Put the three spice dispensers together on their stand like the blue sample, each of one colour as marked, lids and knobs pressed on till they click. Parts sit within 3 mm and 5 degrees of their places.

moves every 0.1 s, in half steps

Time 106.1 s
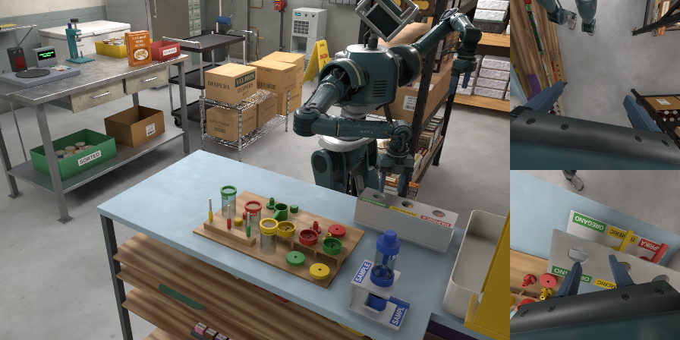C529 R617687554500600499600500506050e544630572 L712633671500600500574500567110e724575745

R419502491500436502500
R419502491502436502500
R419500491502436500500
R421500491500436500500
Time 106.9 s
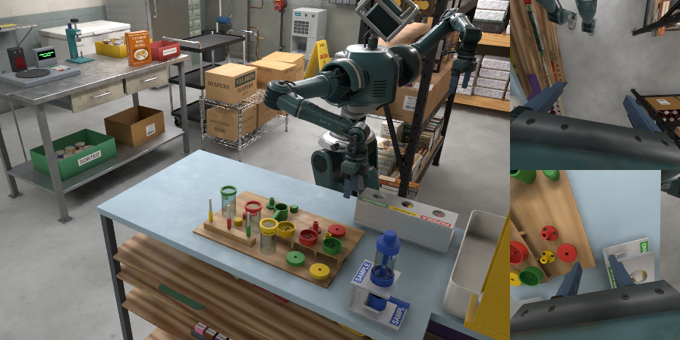C529 R582687550500600499553500585050e522613590 L712633671500600500574500567110e724575745

R421502491500436500500e471474544
R421502491500436500500e474476542
R419500491500436502500
R419500489500436502500
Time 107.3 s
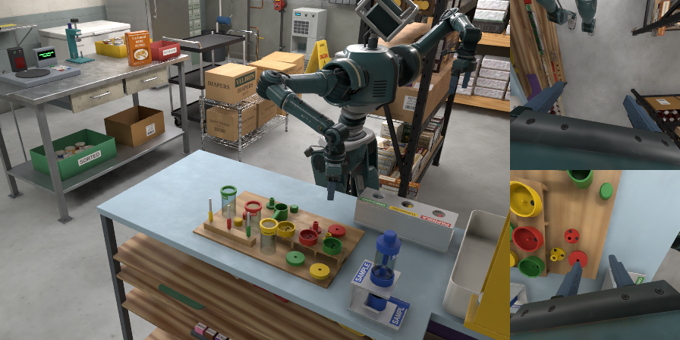C529 R565687548500600499509500600050e516608599 L712633671500600500574500567110e724574745

R419502491500436500500
R419502491500436500500
R421500491500436500500
R421500489500436500500
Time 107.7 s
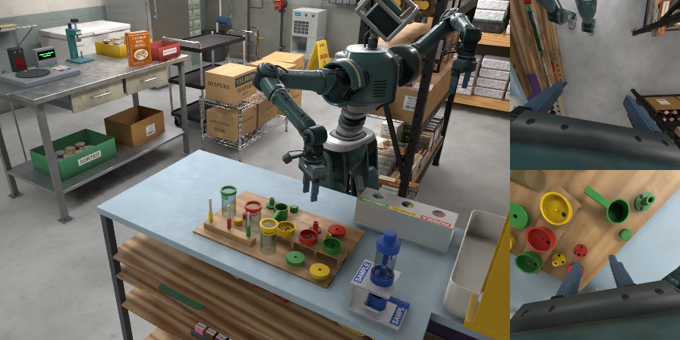C529 R547687546500600500463500593050e513604606 L712633671500600500574500567110e724574745

R419500489500434500500
R419502491500434500500e491502521
R419504491498436500500e491506519
R423508491498438500500e494508508
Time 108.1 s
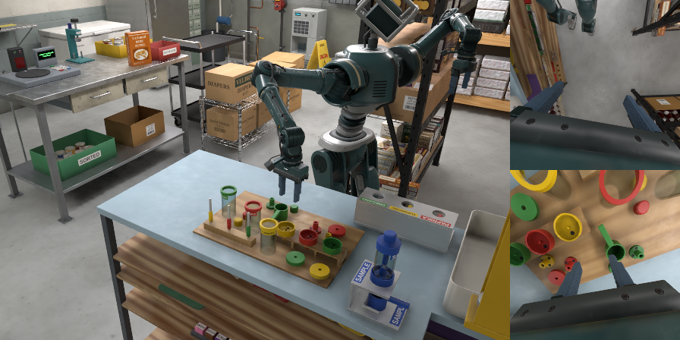C529 R530688543500600499424501565050e511604610 L712633671500600500574500567110e724575745

R439522492500450500500e498510500
R457536493500464500500
R480528495498482500500
hold
